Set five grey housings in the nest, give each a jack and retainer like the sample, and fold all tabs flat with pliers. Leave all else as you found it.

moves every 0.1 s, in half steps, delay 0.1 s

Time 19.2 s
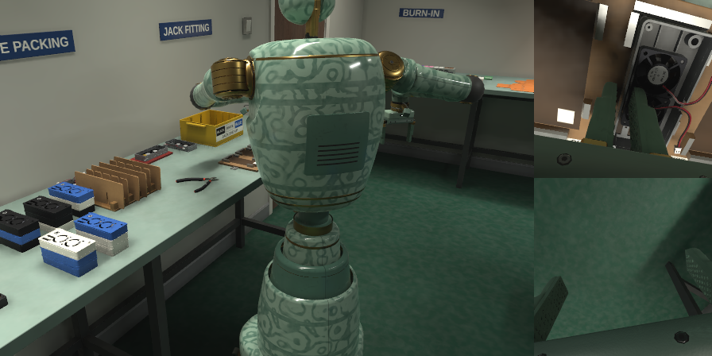C523 R629640675501600499404500473110e665573614 L497646683500600500550500587014e444584634

L491464494500496500500
L478456484500494500500
L449452468500486500500
L424458452500478500503
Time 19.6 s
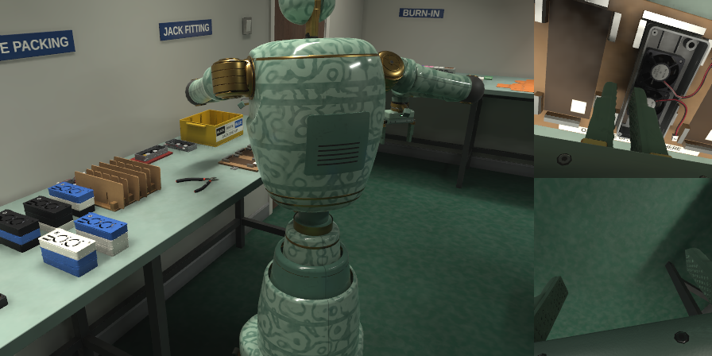C523 R629640675500600499404500473110e665573614 L493638680500600500546500589014e440581633

L407462442500472500500
L401464437498470501503
L398468433498470501500
L398472433498470501500
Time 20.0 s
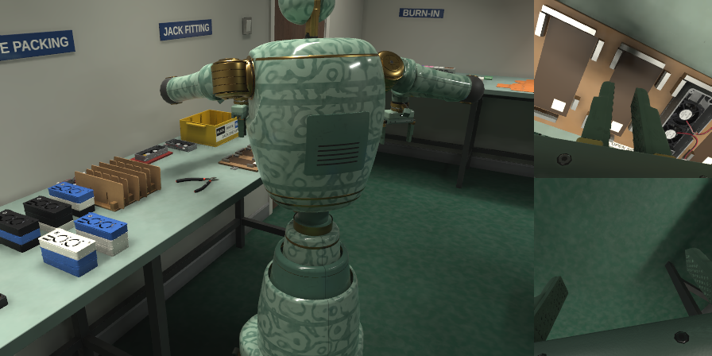C523 R629640675500600499404500473110e665573614 L473630668500600500527500596018e421577622

L396476433497468500500
L396482433497468500503
L394486431498468501500
L393490430498468501500
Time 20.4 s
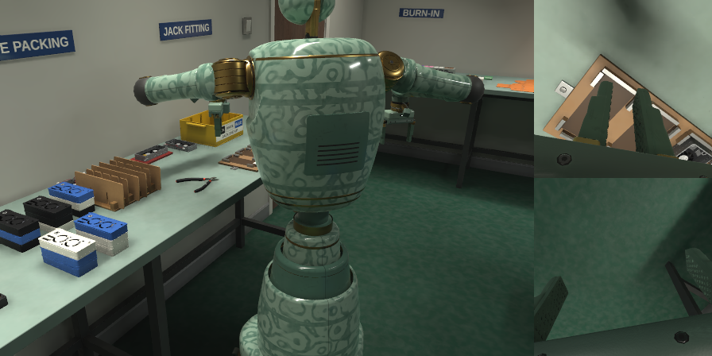C523 R629640675500600499404500473110e665573614 L451626654500600500504500600021e405573602

L393492430500468500500
L394490431500470500503
L394490431498470501500
L394490431498468501500
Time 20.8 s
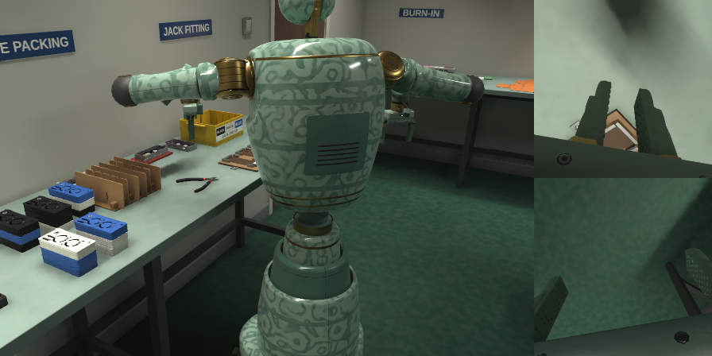C523 R629640675500600499404500473110e665573614 L428624640501600500481500598024e396568577

L394490431498468501500
L394490431500470503504
L394490431500470503500
L397488432500468500500
